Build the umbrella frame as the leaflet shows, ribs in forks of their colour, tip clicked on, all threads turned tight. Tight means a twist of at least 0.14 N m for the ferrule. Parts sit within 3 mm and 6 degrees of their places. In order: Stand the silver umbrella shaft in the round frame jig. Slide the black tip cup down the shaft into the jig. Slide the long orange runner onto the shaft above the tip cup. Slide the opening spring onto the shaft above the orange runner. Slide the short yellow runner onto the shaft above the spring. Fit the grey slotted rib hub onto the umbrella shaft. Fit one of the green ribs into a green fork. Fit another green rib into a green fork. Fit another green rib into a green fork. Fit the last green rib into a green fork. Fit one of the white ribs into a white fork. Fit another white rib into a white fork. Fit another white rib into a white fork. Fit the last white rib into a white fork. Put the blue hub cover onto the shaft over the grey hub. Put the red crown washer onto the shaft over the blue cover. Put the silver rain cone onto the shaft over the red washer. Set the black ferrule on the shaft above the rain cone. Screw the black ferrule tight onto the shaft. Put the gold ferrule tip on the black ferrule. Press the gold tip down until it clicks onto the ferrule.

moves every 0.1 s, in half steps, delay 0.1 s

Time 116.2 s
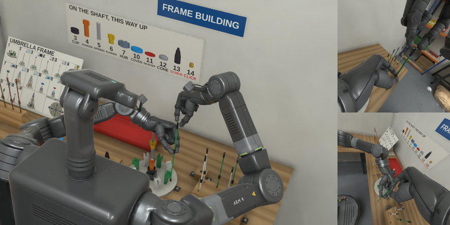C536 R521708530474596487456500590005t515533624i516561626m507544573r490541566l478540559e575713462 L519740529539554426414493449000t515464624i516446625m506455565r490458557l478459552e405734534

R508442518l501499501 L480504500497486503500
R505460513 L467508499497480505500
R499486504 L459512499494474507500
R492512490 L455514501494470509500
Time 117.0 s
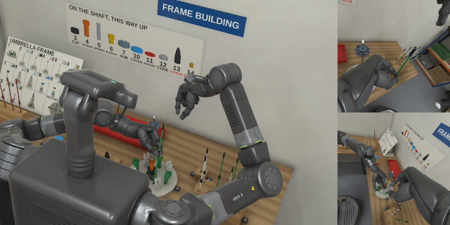C536 R521703531474596487456500590005t515533624i516561626m507544574r490541566l479539560e574709465 L505746533558554440439480423000t515464624i516446625m506455565r490458557l478459552e386733530

L454538553494470511500e460492487
R500498498 L457538558494472509500e470492489
L468534554496476507500e479498491
L480528545497482505500
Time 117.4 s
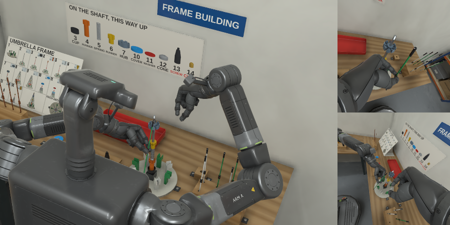C536 R521704530474596487456500590005t515533624i516561626m507544574r490541566l479539560e575710464 L496753543567555450457473414000t515464624i516446625m506455565r490458557l478459552e378732527

L493518533499490504500
L502512521500494502500
L504504509
hold
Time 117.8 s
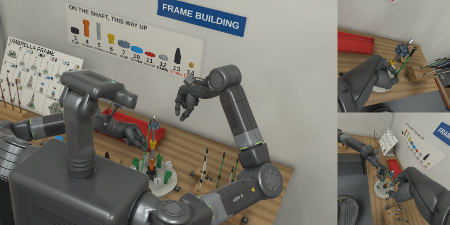C536 R521704530474596487456500590005t515533624i516561626m507544574r490541566l479539560e575710464 L494759552570556455466471411000t515464624i516446625m506455565r490458557l478459552e377733526

hold
hold
L500498498
hold
L502498498
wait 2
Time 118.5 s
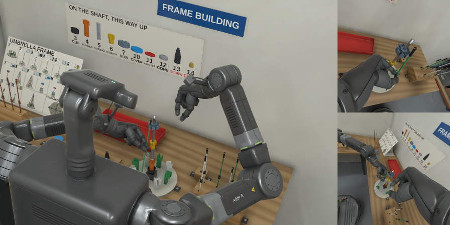C536 R521704530474596487456500590005t515533624i516561626m507544574r490541566l479539560e575710464 L494759552570556455466471411000t515464624i516446625m506455565r490458557l478459552e378733526

hold
L500498498500502500500
L502496502500502502500
L505496505500502502500
L505500507
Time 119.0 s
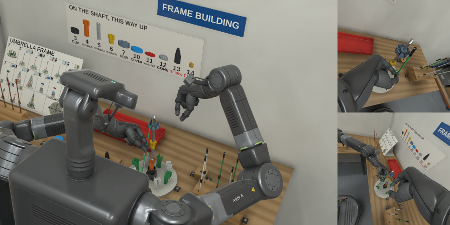C536 R521704530474596487456500590005t515533624i516561626m507544574r490541566l479539560e575710464 L495759553569557455465470411000t515464624i516446625m506455565r490458557l478459552e378733527

L505504507
L503504507502500498500
L503506505
L503508503
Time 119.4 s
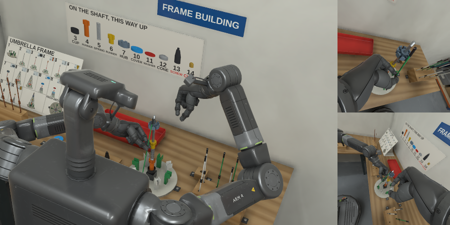C536 R521704530474596487456500590005t515533624i516561626m507544574r490541566l479539560e575710464 L496759554569557454465471411000t515464624i516446625m506455565r490458557l478459552e380733527

L502508500
L500508500
L500508498
L499508496
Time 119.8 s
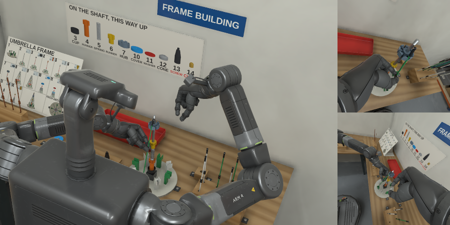C536 R521704530474596487456500590005t515533624i516561626m507544574r490541566l479539560e575710464 L496762555569557454465471411000t515464624i516446625m506455565r490458557l478459552e380734527

L499508496
L499508496
L499510496
L499510496
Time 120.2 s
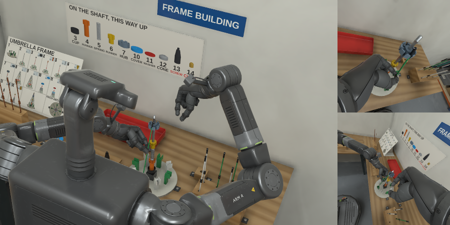C536 R521704530474596487456500590005t515533624i516561626m507544574r490541566l479539560e575710464 L496764555569557454465471411000t515464624i516446625m506455565r490458557l478459552e380735526

L500508498
L500508498
L499510496502500500500
L499508496
